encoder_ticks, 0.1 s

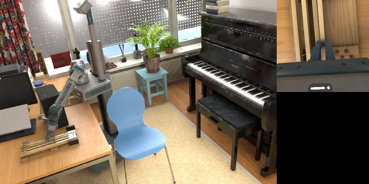R joints -69 75 -44 64 21 40 62, 602 448 67, 46 -16 -87, -33 -94 0, 10. Torso joints 542. Base. Camera 912 2007 1039, -54 -72 -44, -76 64 -12
1266,2899,1550,2777,2282,2508,2749,10,542,0,0,2048

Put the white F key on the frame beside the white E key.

1267,2900,1550,2776,2282,2508,2749,25,542,0,0,2048
